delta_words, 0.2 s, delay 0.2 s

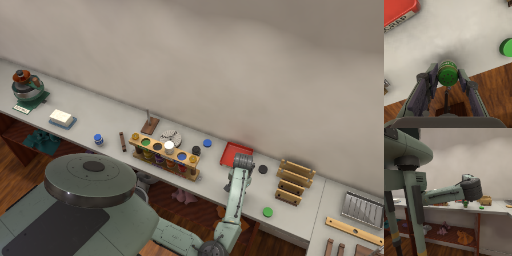R 181 1346 669, 0 100 0, 67 0 -74, 41. Base. Camera 1405, -1 80 60, 100 1 0

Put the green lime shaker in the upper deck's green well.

R left 18 up 26 away 3 tipaway 0 close 6 B500500500
